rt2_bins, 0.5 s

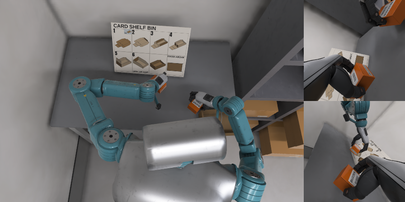R 412 -38 143, 7 16 -98, 40 90 17, 49, tips 15 12 124, 21 77 125, 5 77 125. L 458 182 156, 26 25 -93, -89 44 -13, 49, tips 15 -13 124, 21 -77 125, 5 -77 125. Base. Camera -28 57 1167, 35 11 -93, 30 -95 -1

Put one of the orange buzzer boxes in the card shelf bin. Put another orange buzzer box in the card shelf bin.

0 128 128 128 128 128 128 164 128 128 128 128 128 128 128 128 128 128 128 128 128 128 128 164 128 129 128 128 128 128 128 128 128 124 100 134
